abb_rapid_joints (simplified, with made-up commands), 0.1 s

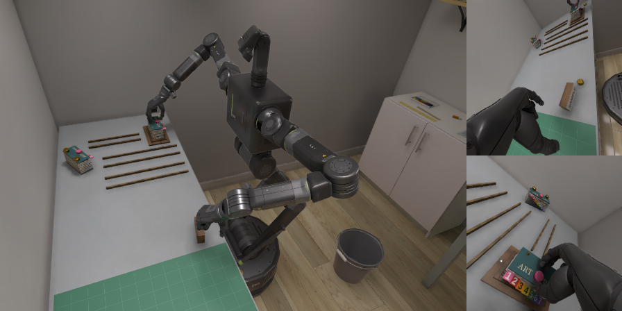R joints 26 106 -57 117 65 -23 36, 342 -479 926, -1 0 -100, 100 -1 -1, 29, tips 15 25 124, 24 69 125, 7 69 125, -10 40 66, -21 39 60. L joints 43 100 -59 118 115 -42 -44, 327 377 967, 0 0 -100, -64 77 0, 52, tips 15 -1 124, 15 -93 125, 6 -44 74, -9 -40 66, -21 -39 60. Torso joints 337. Base. Camera 567 1019 1811, -34 -72 -61, -92 39 6
T_ROB_R: MoveAbsJ [26.0,106.1,-56.8,116.8,65.2,-22.7,36.3], v10, fine, tool0;
T_ROB_R: g_MoveTo 29.5;
T_ROB_R: Set_thumb [14.6,24.6,124.0];
T_ROB_R: Set_index [23.8,69.0,125.5];
T_ROB_R: Set_middle [6.5,69.2,125.1];
T_ROB_R: Set_ring [-9.7,40.3,65.9];
T_ROB_R: Set_little [-21.4,39.4,59.9];
T_ROB_L: MoveAbsJ [43.1,99.9,-58.8,118.2,114.8,-42.2,-44.1], v10, fine, tool0;
T_ROB_L: g_MoveTo 52.2;
T_ROB_L: Set_thumb [14.7,-0.9,124.3];
T_ROB_L: Set_index [14.6,-92.6,125.1];
T_ROB_L: Set_middle [6.4,-43.6,73.8];
T_ROB_L: Set_ring [-9.5,-40.4,66.1];
T_ROB_L: Set_little [-21.3,-39.3,59.7];
Set_torso [336.9];
Set_base [0.0,0.0,0.0];

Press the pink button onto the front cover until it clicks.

T_ROB_R: MoveAbsJ [26.2,104.9,-57.7,116.3,62.6,-22.7,38.1], v60, fine, tool0;
T_ROB_R: g_MoveTo 29.0;
T_ROB_R: Set_thumb [14.6,25.6,124.3];
T_ROB_R: Set_index [24.2,68.2,125.1];
T_ROB_R: Set_ring [-9.8,40.2,65.9];
T_ROB_R: Set_little [-21.2,39.4,59.9];
T_ROB_L: g_MoveTo 52.5;
T_ROB_L: Set_thumb [15.0,-0.4,124.4];
T_ROB_L: Set_middle [6.4,-43.6,73.9];
T_ROB_L: Set_ring [-9.5,-40.4,66.2];
T_ROB_L: Set_little [-21.1,-39.3,59.8];
